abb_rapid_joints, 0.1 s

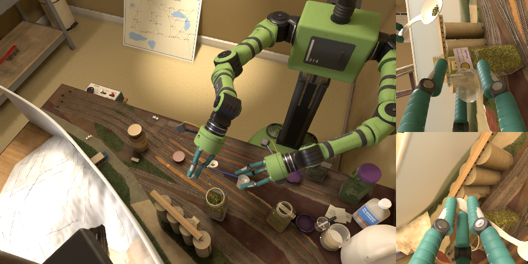R joints 90 26 -62 54 42 -75 -108, 764 -286 256, 71 -22 -67, -59 -71 -39, 15. L joints 87 8 -97 58 -60 13 -88, 687 -150 168, 51 -79 -33, -60 -5 -80, 41. Torso joints 796. Camera 1095 -78 1069, -49 -26 -83, -39 92 -6
T_ROB_R: MoveAbsJ [90.1,25.7,-62.4,53.7,42.1,-74.8,-108.5], vmax, fine, tool0;
T_ROB_R: g_MoveTo 15.1;
T_ROB_L: MoveAbsJ [87.2,7.7,-97.1,58.0,-59.6,13.3,-87.9], vmax, fine, tool0;
T_ROB_L: g_MoveTo 41.4;
Set_torso [796.3];

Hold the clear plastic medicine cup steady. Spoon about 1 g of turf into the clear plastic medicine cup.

T_ROB_R: MoveAbsJ [91.5,22.5,-61.4,48.1,44.3,-65.5,-119.2], vmax, fine, tool0;
T_ROB_R: g_MoveTo 12.1;
T_ROB_L: MoveAbsJ [87.3,7.6,-97.3,58.1,-59.7,13.3,-87.8], vmax, fine, tool0;
T_ROB_L: g_MoveTo 39.5;
